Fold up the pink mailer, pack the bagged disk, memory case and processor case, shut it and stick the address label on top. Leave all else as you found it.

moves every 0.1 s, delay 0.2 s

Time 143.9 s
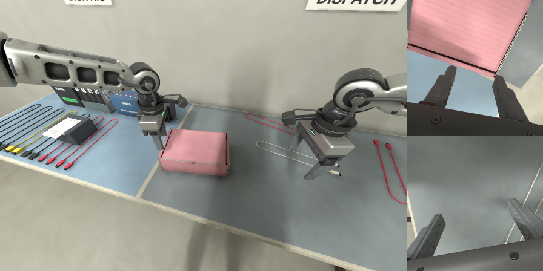C545 R567585309500600500499500600090e621515264 L463590333500600500503500400052e408511293 E500545

L451494503507469496504
L445499504508466494500
L445500504508465493503
L445500504507465492500
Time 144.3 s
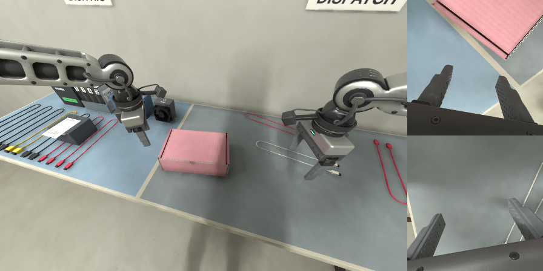C545 R567585309500600500499500600090e621515264 L446585334503599510541508409061e392510279 E500545

L446500504507466491504e469521461
L445500504506466490500e472522459
L444500503506466489503
L445499504506467488500
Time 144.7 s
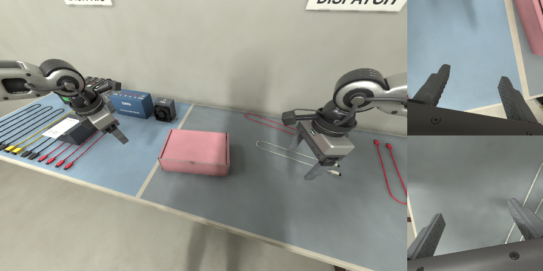C545 R567585309500600500499500600090e621515264 L425585335507597522577509437068e381515266 E500545

L445500504506467487503
L445499504505468486500
L445499504505468485504
L445499504505468483500
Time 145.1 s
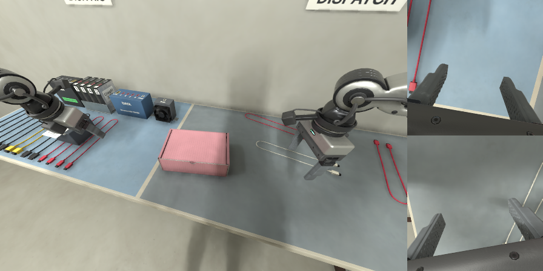C545 R567585309500600500499500600090e621515264 L401585336510593535598496482074e373523249 E500545

L445499504505469482503
L445499504504470482500
L446499504504470481503
L446499504504471479500
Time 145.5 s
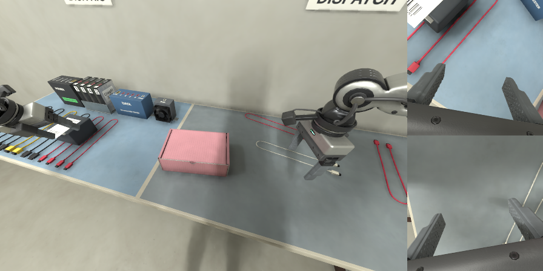C545 R567585309500600500499500600090e621515264 L378585337513587547592472527081e371528240 E500545

L445499504503472478504
L445499504503473478500
L447499504503474478500e506498523
L456499503502478481500e506500526
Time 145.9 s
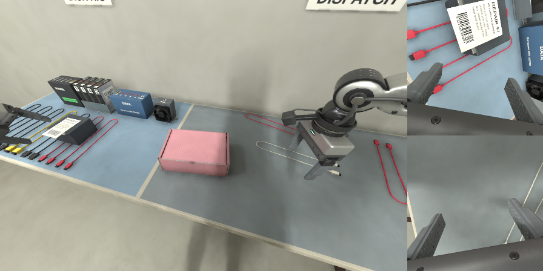C545 R567585309500600500499500600090e621515264 L354584339516580558560445559088e371529240 E500545

L468498503502484486500e506503525
L483499501501492493500e504503515
L494499501501497498500
L499499500
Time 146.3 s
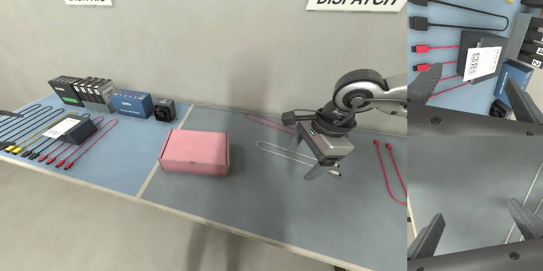C545 R567585309500600500499500600090e621515264 L336584339518573566522431569088e373529250 E500545

hold
L501501501500500500486
L509510504503501499500
L517520508507501498477
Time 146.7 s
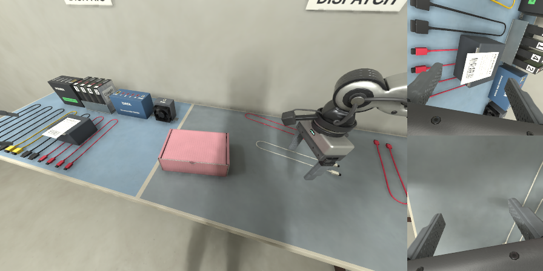C545 R567585309500600500499500600090e621515264 L334584339518572567519430569088e373529251 E500545

L522527512509500498500
L523528517508500498496
L519523522505501498500
L512516525502500499488
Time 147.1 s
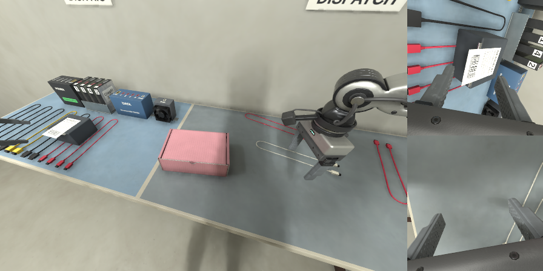C545 R567585309500600500499500600090e621515264 L342592344520565574517424562054e373533251 E500545

L506508518501500500500
L503504508
L500501502
hold
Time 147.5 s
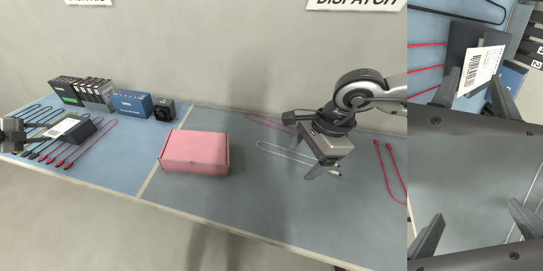C545 R567585309500600500499500600090e621515264 L346598352521562576517421559042e376537258 E500545

hold
L500500500500500500460
L500500500500500500460
L500500500500500500469
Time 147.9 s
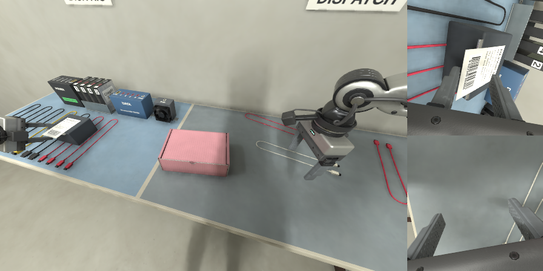C545 R567585309500600500499500600090e621515264 L346599352521562576517421559042e376537258 E500545

hold
L500502498
L500500499
L500497500
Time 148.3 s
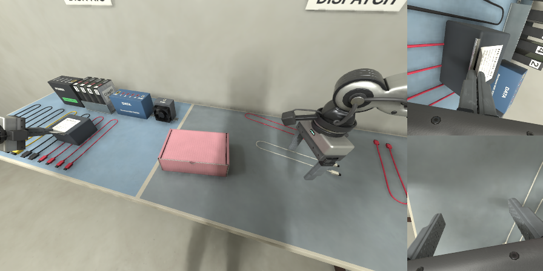C545 R567585309500600500499500600090e621515264 L346598353521561576517421559000e376537258 E500545

L501490502
L501483504
L502477506
L502474507
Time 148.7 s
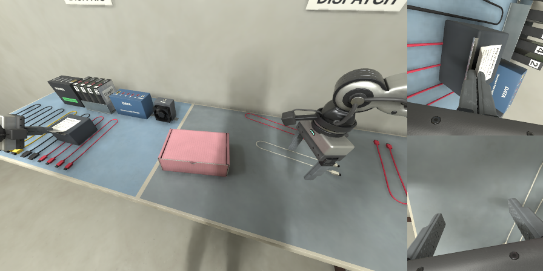C545 R567585309500600500499500600090e621515264 L346596353521562576517421559000e376536258 E500545

L502470507
L502469505
L501469503
L500471501
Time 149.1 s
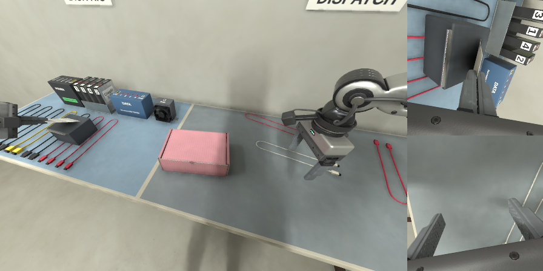C545 R567585309500600500499500600090e621515264 L347585356521562576517421559000e375532257 E500545

L500482500
L500493500
hold
hold
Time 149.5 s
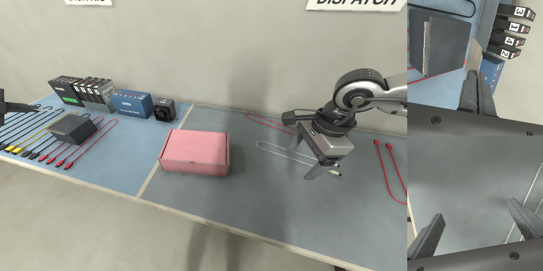C545 R567585309500600500499500600090e621515264 L347574357521562576517421559000e375527256 E500545

L519501498500505500500e498496494
L538500496500510500500e495495488
L551499494500514500500e495496486
L556500493499516500500
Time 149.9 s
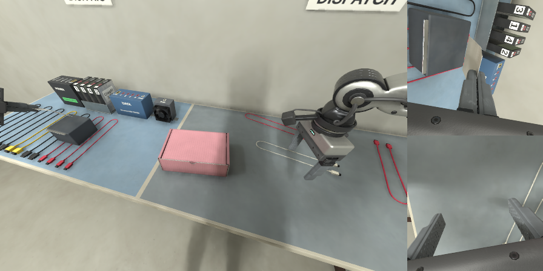C545 R567585309500600500499500600090e621515264 L350574356523562575519421559000e374527254 E500545

L559500493499517500500
L559499493500517500500
L559500493500517500500
L559500493500517500500
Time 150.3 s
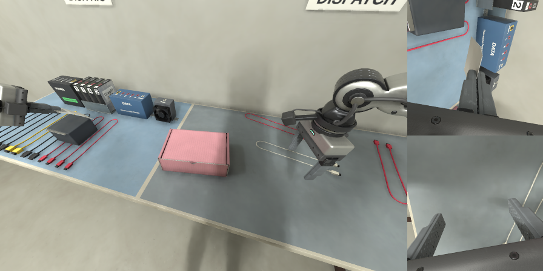C545 R567585309500600500499500600090e621515264 L373574354539562568531422554000e373526249 E500545

L559499492500517499500
L558499492500517499500
L558500492500517500500e505493514
L558500492500517500500
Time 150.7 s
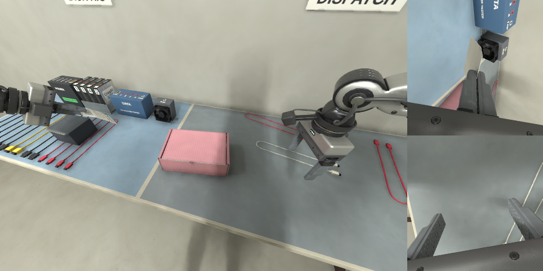C545 R567585309500600500499500600090e621515264 L401574351556562555545422543000e373525251 E500545

L557499492500517500500
L557500491500517500500
L557499492500517499500
L557500492500517499500
